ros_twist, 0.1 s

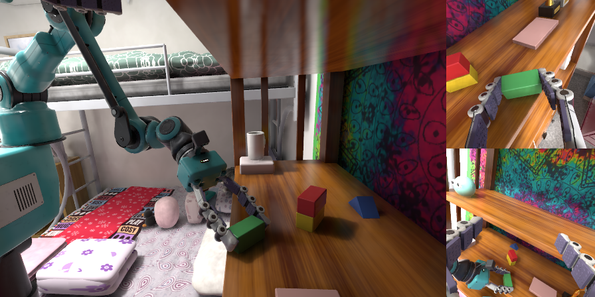R 584 -183 1508, 90 43 -7, 43 -90 4, 116. L 717 -149 1164, 59 -63 -50, -73 -68 0, 59. Camera 723 -455 1376, -10 96 -25, 99 9 -6

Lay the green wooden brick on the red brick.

right_twist: {linear: {x: 0.000, y: 0.000, z: 0.000}, angular: {x: 0.00, y: 0.00, z: 0.00}}
right_gripper: {position: 0.116}
left_twist: {linear: {x: 0.008, y: -0.003, z: 0.023}, angular: {x: 0.00, y: 0.00, z: 0.00}}
left_gripper: {position: 0.046}
